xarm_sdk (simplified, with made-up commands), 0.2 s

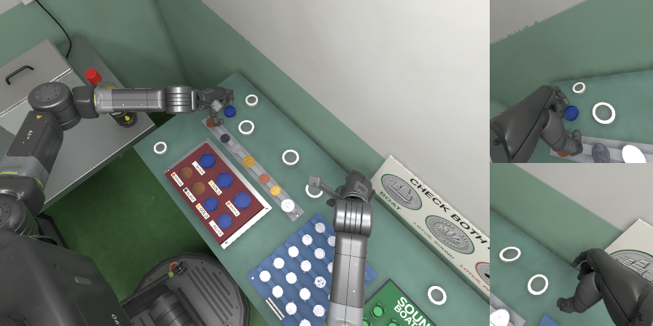R 645 -112 81, -4 24 -97, 99 16 0, 48, tips 15 4 124, 15 90 124, 6 43 74, -10 40 66, -21 39 59. L 586 305 41, 11 -23 -97, -90 -45 1, 36, tips 16 -12 112, 15 -82 113, 6 -43 74, -10 -40 66, -22 -39 59. Base. Camera 337 -203 911, 19 35 -92, 76 -64 -9
right.set_servo_cartesian([644.5, -112.4, 81.5, 179.9, -14.0, 99.3])
right.set_gripper_position(422)
right.move_thumb(15.3, 4.0, 124.0)
right.move_index(15.1, 89.9, 124.2)
right.move_middle(6.0, 43.4, 74.3)
right.move_ring(-9.8, 40.1, 65.6)
right.move_little(-21.5, 38.9, 59.4)
left.set_servo_cartesian([586.3, 304.9, 40.6, 179.6, -14.5, -63.4])
left.set_gripper_position(317)
left.move_thumb(15.5, -11.8, 111.8)
left.move_index(14.8, -81.8, 112.9)
left.move_middle(6.3, -43.4, 74.0)
left.move_ring(-9.9, -39.8, 66.2)
left.move_little(-21.5, -39.1, 59.4)
base.move(0.0, 0.0, 0.0)

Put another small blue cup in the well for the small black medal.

right.set_servo_cartesian([644.6, -112.6, 81.7, 179.9, -14.0, 99.3])
right.move_thumb(15.2, 3.9, 123.5)
right.move_index(15.1, 89.8, 124.2)
right.move_middle(6.0, 43.4, 73.7)
right.move_ring(-9.8, 40.1, 65.7)
right.move_little(-21.2, 38.9, 59.4)
left.set_servo_cartesian([609.5, 325.0, 26.0, 180.0, -14.5, -61.0])
left.set_gripper_position(319)
left.move_thumb(15.4, -11.7, 111.8)
left.move_index(15.5, -81.9, 113.0)
left.move_middle(6.3, -43.4, 73.9)
left.move_ring(-9.9, -39.9, 66.2)
left.move_little(-21.3, -39.1, 59.5)
